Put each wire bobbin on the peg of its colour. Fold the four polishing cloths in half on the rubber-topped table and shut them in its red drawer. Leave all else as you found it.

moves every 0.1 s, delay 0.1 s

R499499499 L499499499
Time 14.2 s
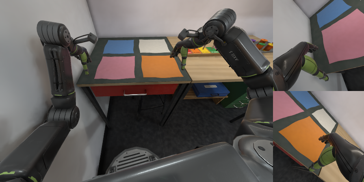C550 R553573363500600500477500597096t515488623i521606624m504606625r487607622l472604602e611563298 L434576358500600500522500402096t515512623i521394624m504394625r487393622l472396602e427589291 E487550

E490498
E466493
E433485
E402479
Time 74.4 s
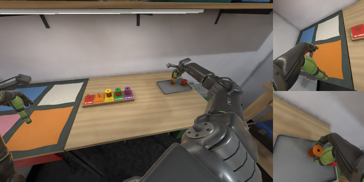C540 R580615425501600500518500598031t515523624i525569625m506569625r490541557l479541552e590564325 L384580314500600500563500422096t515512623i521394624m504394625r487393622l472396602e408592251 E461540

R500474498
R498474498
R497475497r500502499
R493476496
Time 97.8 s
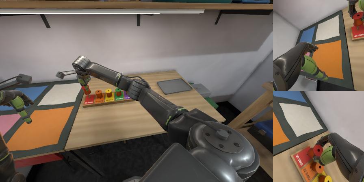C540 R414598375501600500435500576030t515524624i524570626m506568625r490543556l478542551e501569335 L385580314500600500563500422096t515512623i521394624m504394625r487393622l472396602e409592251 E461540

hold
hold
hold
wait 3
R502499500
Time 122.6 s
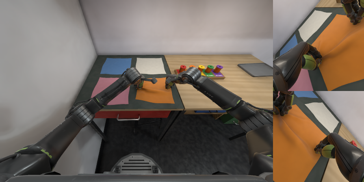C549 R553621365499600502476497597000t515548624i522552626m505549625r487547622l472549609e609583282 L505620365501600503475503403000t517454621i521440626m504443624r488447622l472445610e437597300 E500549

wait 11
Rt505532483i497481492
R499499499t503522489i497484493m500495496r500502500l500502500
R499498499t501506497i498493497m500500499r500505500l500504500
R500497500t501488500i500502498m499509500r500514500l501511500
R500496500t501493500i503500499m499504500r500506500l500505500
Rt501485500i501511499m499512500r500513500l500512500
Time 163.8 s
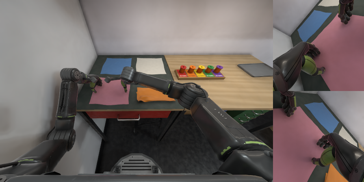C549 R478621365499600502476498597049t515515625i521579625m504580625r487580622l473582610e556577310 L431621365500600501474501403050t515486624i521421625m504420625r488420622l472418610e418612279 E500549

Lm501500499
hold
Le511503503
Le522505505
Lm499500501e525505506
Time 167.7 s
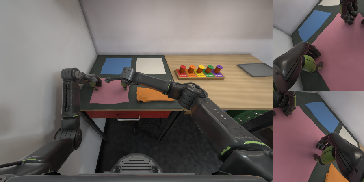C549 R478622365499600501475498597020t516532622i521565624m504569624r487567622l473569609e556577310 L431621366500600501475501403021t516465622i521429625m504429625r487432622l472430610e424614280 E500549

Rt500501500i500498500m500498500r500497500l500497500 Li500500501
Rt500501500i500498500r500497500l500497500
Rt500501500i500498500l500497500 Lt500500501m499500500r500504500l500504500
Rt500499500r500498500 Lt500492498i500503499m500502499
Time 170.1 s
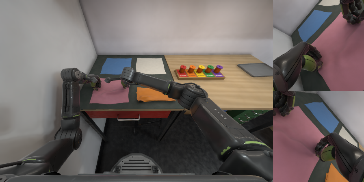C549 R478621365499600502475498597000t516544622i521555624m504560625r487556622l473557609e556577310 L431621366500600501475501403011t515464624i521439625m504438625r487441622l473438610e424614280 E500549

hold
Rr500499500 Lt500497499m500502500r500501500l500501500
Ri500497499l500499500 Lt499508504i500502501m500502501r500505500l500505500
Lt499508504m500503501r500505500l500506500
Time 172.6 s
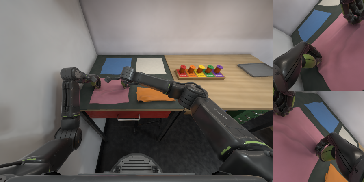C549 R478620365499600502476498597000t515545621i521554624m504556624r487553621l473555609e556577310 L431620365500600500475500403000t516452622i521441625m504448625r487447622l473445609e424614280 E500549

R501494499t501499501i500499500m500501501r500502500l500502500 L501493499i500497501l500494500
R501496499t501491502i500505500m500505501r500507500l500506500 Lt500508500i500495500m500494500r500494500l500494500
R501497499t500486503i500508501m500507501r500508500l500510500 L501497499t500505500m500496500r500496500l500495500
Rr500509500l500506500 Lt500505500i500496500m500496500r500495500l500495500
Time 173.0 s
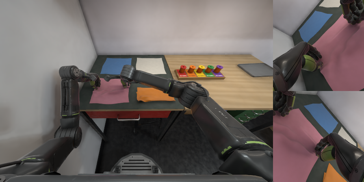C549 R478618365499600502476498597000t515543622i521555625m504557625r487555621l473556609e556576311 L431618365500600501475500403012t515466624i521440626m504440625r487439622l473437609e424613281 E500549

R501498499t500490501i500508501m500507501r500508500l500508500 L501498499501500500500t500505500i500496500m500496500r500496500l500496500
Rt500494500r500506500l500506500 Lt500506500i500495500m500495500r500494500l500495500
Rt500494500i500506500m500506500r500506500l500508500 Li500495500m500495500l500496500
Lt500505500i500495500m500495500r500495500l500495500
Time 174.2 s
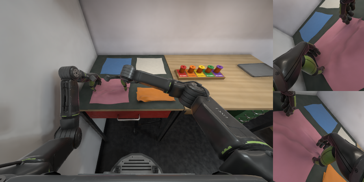C549 R478618365499600502476497597045t515517624i521577625m504577625r487577621l472579609e557575311 L431617365500600502475502403046t515483624i521423625m504422625r487422622l472420609e424613281 E500549

Rt500495500i500506500m500505500r500506500l500505500 Lt501505500i500496500m500496500r500495500
Rt500496500m500505500l500504500 L500498499501500500500t501505500i500495500m500495500r500495500l500495500
Rt501494500i500505500m500506500r500505500l501503500 Lt500505500i500495500m500495500r500495500l500495500
Ri500504500m500505500r500504500l500504500 Lt500505500i500495500m500495500r500496500l500496500
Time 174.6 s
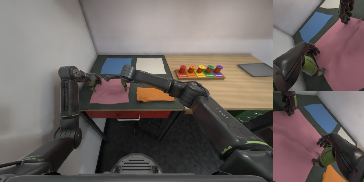C549 R478618365499600502476498597056t514511624i521583626m504583625r487584621l472586609e557575311 L431617365500600503475503403058t515489624i521417625m504417625r487416622l472415609e424613280 E500549

R501498499t500494500i500505500m500505500r500505500l500505499 L501498498t500505500i500495500m500495500r500495500l501499500
Rt500495500i500505500m500505500r500505500l500505499 Lt500505500i500496500m500496500r500496500l501498500
Rt500494500i500505500m500505500r500505500l500505498 Lt500505500i500495500m500495500r500495500l501497499
R501500498l500503499 L501500499m500497500l500497499
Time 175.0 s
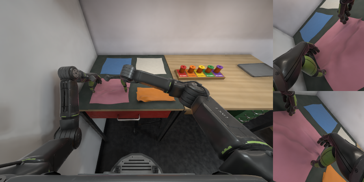C549 R478617365499600502476498597069t515505624i521589626m504589625r487589621l472591608e557575311 L431617365500600503475503403070t515495624i521411625m504411625r487410622l473411609e424613280 E500549

R501501499t500498500 L501501499l499497499
R501502499 L501502499501500500500
R501503499 L501503499
R501504499 L501504499l500499500
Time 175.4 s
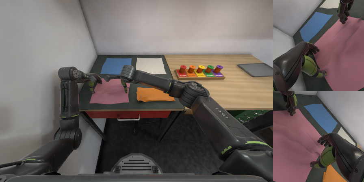C549 R478618365499600502476498597075t515501624i522592626m504592625r487592621l472594607e557576311 L431618365500600503475503403076t515499624i521408625m504408625r487407622l472407608e424614280 E500549

R501504499 L501504499
R501504499 L501504499
R501503499 L501503499
R501502499 L501502499
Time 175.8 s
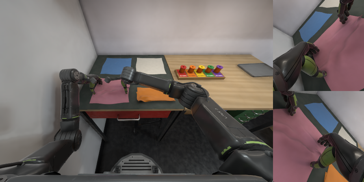C549 R478620365499600502476498597075t515501624i522592626m504592625r487592621l472594607e557577310 L431620365500600504475504403076t515499624i521407625m504408625r487407622l472407608e424615278 E500549

R501501499 L501501499
hold
R500500499 L500501499
hold
R501500499
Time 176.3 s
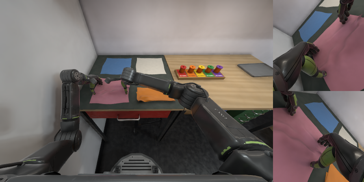C549 R478621365499600502476498597075t515502624i522592626m504592625r487592621l472594607e556577310 L431621365500600504475503403076t515499624i521407625m504408625r487407622l472407608e424615278 E500549

L501501499
hold
R501501499t500499500 L501502499t500500501
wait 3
Lt501500500
hold
Rr500497500l500497501 Lt501498500i500503500m500502500r500502500l500501500
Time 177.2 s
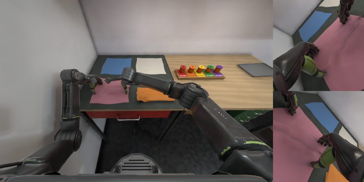C549 R478621365499600502476498597075t515502624i522592626m504592625r487592621l472594607e556577310 L431620365500600503475503403076t515499625i521407625m504408625r487407622l472407608e424615279 E500549

Rt500505500i499498500m500499500r500495500l500495502 Lt500501500i499500500m500501500r500505500l500503501
Rt500502500m500498500r500498500l500499501 Lt500496500i500503500m500502500r500506500l500504501
Rt500505500r500497500l500497501 Lt500497500i500501500r500501500l500498499
Rt500501500i500501500m500500499r500501500l501500500 Li500503500r500503500l500501500
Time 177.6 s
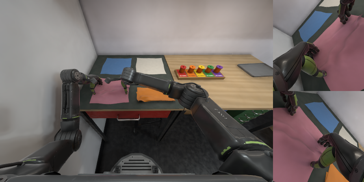C549 R478621365499600502475498597073t515502624i521590626m504591625r487589621l472591609e556577311 L431620365500600503475503403074t514499625i521409625m504409625r487412622l473413610e424615279 E500549

Rt500507500i500498500m500499500r500497500l500498500 Li500501500r500497500l499495498
Rt501512500i500494500m500497500l500499500 Lt501495500i500502500m500502500r500504500l499500499
Rt501517500i500492500m500496500 Li500502500m500503500r500500499l499496499
Rt501517500i500493500m500495500r500497500l500498500 Lm500501500r500505500l499500499
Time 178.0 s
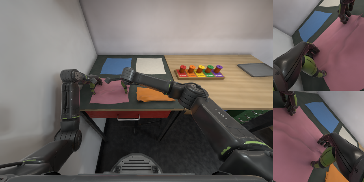C549 R478621365499600502475498597068t515505624i521587626m504589625r487586621l473588609e556577311 L431621365500600503475503403072t514498624i521411625m504411625r487413622l473415610e424615279 E500549

Ri500495500m500495500r500495500l500496500 Lm500501500r500498500l499496499
Ri500496500m500495500r500494500l500495500 Lt501493501i500502500m500501500r500504500l500502499
Rt501507500r500494500l499495500 Lt500494500i500503500m500503500r501500500l500499500
Rt500505500m500497500r500495500l500495500 Li500502500m500501500r500504500l500504500
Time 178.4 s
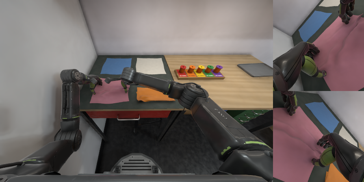C549 R478621365499600502475498597054t515513625i521581626m504584625r487582621l473584609e556577311 L431621365500600503475503403070t515498624i521413625m504412625r487414622l472412609e424615279 E500549

Rr500496500 Lt501488500i500504500m500502500
Rt500504500l500497500 Lt501495501i500502500r500504500l500505500
Rt500503500r500498500 Lt501489501i500505500m500503500r500504500
Lt501483500i500507500m500505500l500502500
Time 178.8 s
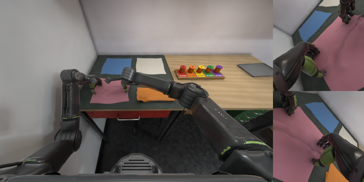C549 R478621365499600502475498597052t515513625i521579626m504581625r487577622l473579609e556577311 L431621365500600503475503403067t515497624i521417625m504414625r487418622l472417610e424615279 E500549

Lt501481499m500504499
Rt500502500 Lt501485500i500503500r500502500l500502500
Ri500501500r500501500l500501500 L501502501501500499500t501496500i500503500m500502500r500505500l500505500
Ri500499500 Lt501498500i500501500m500499501r500501500l500501500
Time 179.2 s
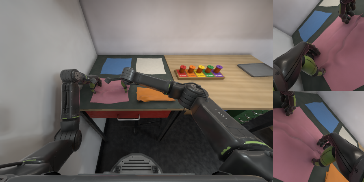C549 R478621365499600502475498597052t515512625i521579626m504581625r487576622l472578609e556577311 L431621365500600503475503403054t515490624i521423625m504419625r487421622l472420610e424615279 E500549

Ri500501500m500499500r500505500l500505500 L501502500t501493500i500503500m500500501r500504500l500504500
Lt501494500i500496500m500501500r500496500l500496500
Rt500504500i500498500r500497500l500497500 Lt501493500i500498500m500504500r500499500l500499500
Rt501510499i500495500m500498500 Lt501495500i500502500m500501500r500504500l500504500
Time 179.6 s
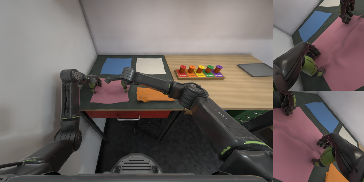C549 R478621365499600502475498597053t515512625i521580626m504580625r487580622l472582610e556577311 L431621365501600503475503403055t514491624i521424626m504420625r487423622l472421610e424615279 E500549

Rt501515498i500492499m500497500 Lt501489499i500508499m500502499
Rt501517498i500493499m500496500 Lt501483499i500510499m500502499
Rt501516498i500493499m500495500r500497500l500497500 Lt501482498i500508498m500503499r500503500l500502499
Rt501512498i500494499m500495499r500495500l500495500 Lt501482499i500506499m500504500r500502500l500502500
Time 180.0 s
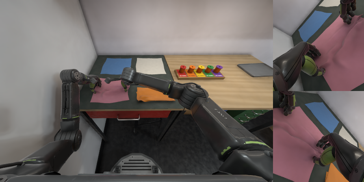C549 R478621365499600502475498597036t515523624i521572625m504577625r487574622l472576610e556577311 L431621365500600503475503403045t514487624i521431625m504423625r487428622l472426610e424615279 E500549

Rt500507499m500495500r500494500l500494500 Lt501500500i500493501m500502501r500496500l500496500
Rt500502500i500498500r500495500l500495500 Lt501499501
Rt500499501r500496500l500496500
R501500500t500498501i500501501r500498500l500498500 Lt501497500i500502500r500506500l500506500
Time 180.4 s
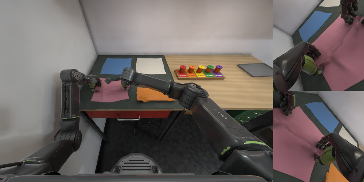C549 R478621365499600502475498597025t516529623i520567624m504572625r487568622l472570610e556577311 L431621365501600503475503403041t514483624i521428625m504425625r487426622l472424610e424615279 E500549

Rt499496501i500503501r500502500l500502500 Lt501491499i500507499m500502499
Rt499494501i500504501m500501500r500505500l500505500 Lt501496500i500501500m500501500r500505500l500505500
Rt499493501i501504500r500506500l500506500 Lt501490499i500501500m500503500r500502500
Rt499492501 Lt501496500m500500501r500502500l500502500
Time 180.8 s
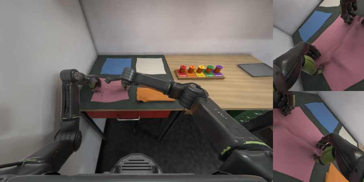C549 R478621365499600502476497597028t516528623i521570625m504571625r487570622l472572610e556577311 L431621365501600503475503403039t515482624i521430625m504426625r487431622l472429610e424615279 E500549

Rt499491501 Lt501491499i500504500m500502500
Rt499491501 Lt501497500i500498500r500496500l500496500
Rt499491501 Lm500501500
Rt499491501 Lt501496500
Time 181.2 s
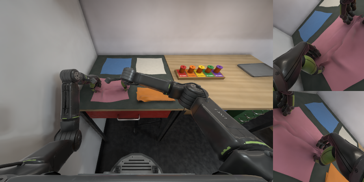C549 R478621365499600503476497597033t515524624i521572625m504572625r487573622l472575610e556577311 L431620365501600503475503403037t515481624i521430625m504428625r487430622l472428610e424615279 E500549

Rt499491501
Lt501495500
R501501499t499488501i500503500m500503500r500503500l500503500 L501502500t501497500i500497500m500497500r500497500l501497500
R500501500 L501502501
R500501502t500485500i500506500m500506500r500506500l500506500 L502502502t501500500i500495500m500495500r500495500l500495500
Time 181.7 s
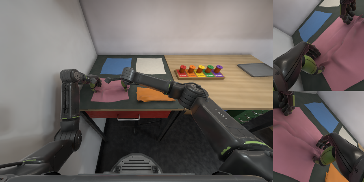C549 R478621365499600503476497597037t515521624i521572625m504572625r487573622l472575610e556577311 L431620365501600503475503403039t515482625i521427625m504427626r487427622l472425610e424615279 E500549

R500501502t500487500 L502503503
R500501501t500485499i500506500m500506500r500506500l500506500 L502503503t501501499i500495500m500495499r500495500l500495500
R500501501 L502502502t501500499i500497500
R500501502t500487499i500506500m500506500r500505500l500505500 L502502502t501501500i500495500m500495500r500495500l500496499
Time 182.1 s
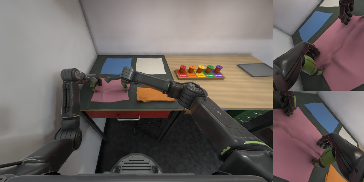C549 R478621367499600502475498597056t515509624i522579625m504580625r487580622l472583610e555577311 L431620367501600503475503403051t515487624i521421625m504421625r487421622l472419610e424614280 E500549

R500501502 L502502502t501500500i500497500
R500501501t500492500 Ll500498500
Rt501496500 L501502500500500500500l500499500
R501501499500500500500t501498500 L501502500t502497500
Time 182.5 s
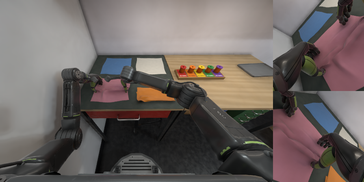C549 R477621368499600502476498597067t514502624i522584625m504584625r487584622l472587610e555576311 L432621367501600503475503403058t514491624i521418625m504417625r487417622l472415609e424614280 E500549

R501501499499500500500t501499500 L501502500499500500500
Rt501500500 Lt502496500
Rt501501500
Rt501505500i499497500m500499500r500494500l500494500 Lt502495500
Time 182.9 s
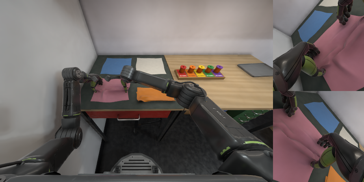C549 R478621368500600501476499597066t515503624i522584625m504584625r487584622l472587610e554576311 L432621368500600502475502403058t515491624i521418625m504418625r487417622l472415609e424613281 E500549

Rt501512500i499494500m500497500 Lt502495501
Rt501518500i499491500m500495500l500495499 Lt502494501
Rt501518500i500492500m500495500r500497500l500497499 Lt501494500i500502500m500501500r500506500l500506500
Rt501516499i500493499m500494499r500496500l500496500 Lt501489499i500505500m500503500
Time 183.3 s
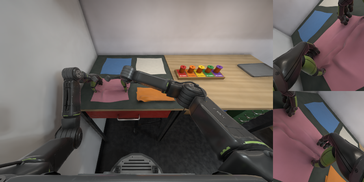C549 R477621368500600501475499597054t515510624i521577625m504581625r487579622l472580609e554576311 L432621368500600502475502403057t515490625i521418625m504417625r487417622l472416609e424613281 E500549

Rt501513498i500494499m500494499r500494500l500495500 Lt501484498i500507499m500504499
Rt501508499i500496500m500495500r500493500l500494500 Lt501483498i500507499m500505499r500503499l500502500
Rm500496501r500494500l500494500 Lt501485498i500506499m500506499r500503500l500503500
Rt500501500r500495500l500495500 Lt501486499i500505500m500505500r500504500l500504500
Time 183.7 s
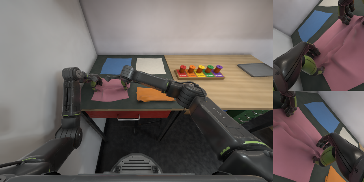C549 R477621368499600501475499597038t515520623i521571625m504575625r487572622l472574609e554576311 L432621368500600501475501403042t515481624i521426624m504421624r487424622l472422609e424613281 E500549

Rm500498500r500498500 Lt501489499i500505500m500505500r500504500l500505500
Rt500500501i500501501m500499500r500502500l500502500 Li500504500m500505500r500505500l500504500
Rt500502500i501500500r500499500l500499500 Lt501491499i500505500m500506500r500505500l500505500
Rt500508500i500497500m500498500 Lt501493499r500505500
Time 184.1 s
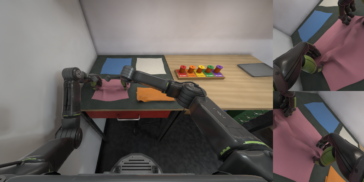C549 R477621368499600501475499597038t515520624i521571625m504573625r487570622l472571609e554576311 L432621368500600502475502403030t515473623i521431624m504426625r487429622l472427609e424613281 E500549

Rt501512498i500493499m500496499r500496500l500497500 Lt500496499i500502500m500504500r500504500l500504500
Rt501510499i500495499 Lt500501500m500504500r500504500l500504500
Rt501507499r500497500l500497500 Lt500503501i500499501
Rt500505500i500497500m500497500r500497500l500497500 Lt500503501
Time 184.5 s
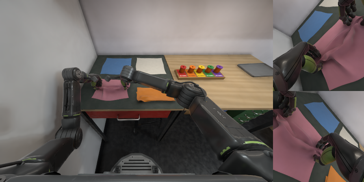C549 R477621368499600501475499597027t515526623i521567625m504570624r487566622l472569609e554576311 L432621368501600502475502403023t516469623i521434624m504429625r487434622l472432609e424613281 E500549

Rt500503500i500499500m500498500 Lt500504501i500498501m500502500r500498500l500498500
Rt500507499i500496500m500498500l500498500 Lt500502501i500499500m500501500r500501500l501500500
Rt501511498i500494499m500496500r500498500l500497500 Lt500496500i500502500m500502500r500501500
Rt501509498m500497500 Lt501491498i500505499m500503499l500502500
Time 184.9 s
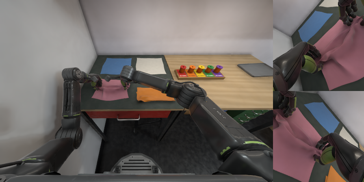C549 R477621368499600501475499597023t515528624i521565625m504567624r487564622l472566609e554576311 L432621368501600502475503403025t516470623i521433625m504429625r487435622l472432609e424613281 E500549

Rt500505499m500497500r500497500l500497500 Lt501490498i500506499m500504499
Rt499499500r500497500l500497500 Lt500494498i500504499r500501500l500502500
Rt499497501i499499500 Lt499501501i500501500m500503500
Ri499498500 Lt500499500i500502500m500505500r500502500l500502500
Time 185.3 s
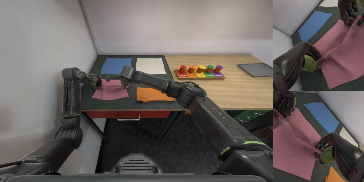C549 R477622368499600501475499597014t516535622i521562625m504565625r487561622l472562609e554576311 L432621368501600502475502403014t516462622i521438624m504429625r487436622l472434609e425613280 E500549

Rr500499500 Lt500496499i500503499
Rt500503500i500496500m500498500r500499500l500499500 Lt501494498i500504499m500506499
Rt501508498i500493498m500496499 Lt500495498r500501500l500501500
Rt501509497i500492498m500496499r500498500 Lm500506499r500501500
Rt500508498m500496500l500498500 Li500502500l500501500
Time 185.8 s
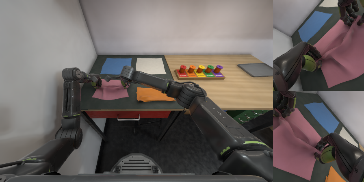C549 R477621368499600501475498597012t516536623i521562625m504563625r487559622l472561609e554576311 L432621368501600502475503403008t516459621i521441624m504431625r487438622l472436609e425614280 E500549

Rm500497500 Lr500501500
Ri499494499r500499500 Lt500498500l500501500
Rt500505499m500497499r500498500l501498500 Lt500497500m500505499r500501500
Ri500493498m500496499 Lr500501500l500501500
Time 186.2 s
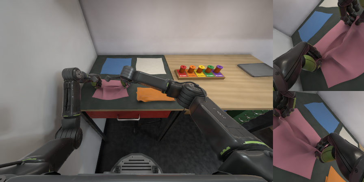C549 R477621368499600501475498597005t516540622i521559625m504561625r487557622l472559609e554576311 L432621368501600503475503403007t516459621i521442624m504432625r487439622l472437609e425614280 E500549

Rt500506498i500493498m500496499r500498500l500498500 Lt500496499i500503499m500506499l500501500
Ri500492498m500496499r500498500l500498500 Lr500502500l500502500
Rt500507498m500496499
hold
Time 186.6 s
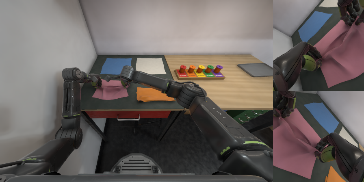C549 R477621368499600502475498597004t516540622i521558625m504560625r487555622l472557609e554576311 L432621368501600502475503403006t516458621i521441624m504433625r487440622l472438609e425614281 E500549

Rm500496499r500498500l500499500
Rt500508497i499492497
Rm500495498l500499500 Lt500496499m500505499
hold
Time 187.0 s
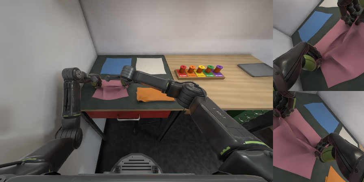C549 R477621368499600502475498597004t516540623i521558625m504559625r487553622l473555609e554576311 L432621368501600502475503403006t516458621i521441624m504433625r487441622l472439609e425614281 E500549

Li499504499
Lm500506499r500501500
hold
Lt501495499l500501500
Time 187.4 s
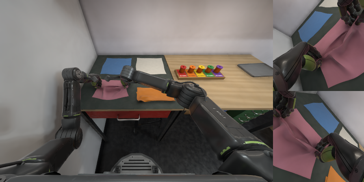C549 R477621368499600502475498597003t516539622i521557625m504559625r487553622l473555609e554576311 L432621368501600502475503403006t516458622i521441624m504433625r487441622l472439609e425613281 E500549

hold
Lt501495498i500505498
R502501499 L499501498t501495498m500506498r500501500l501501500
R502498499501500500500 L499498499500499500500
R502494499 L499495500501499500500
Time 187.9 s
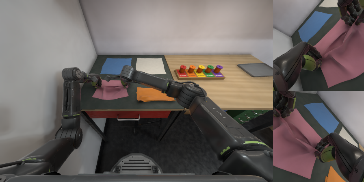C549 R477621368499600501475498597003t516540622i521557625m504559625r487553622l473555609e554576311 L432621368501600502475503403005t516458622i521441624m504435625r487442622l472441609e425613281 E500549

R502491500502500500500i500493498 L500491500502500500500
R502488501503500501500m500497499e503500500 L500488500503500500500i500505499
R502487501504500501500e503499500 L501486501503500500500
R502487501503500501500e504492502 L501486502503500499500t500495498
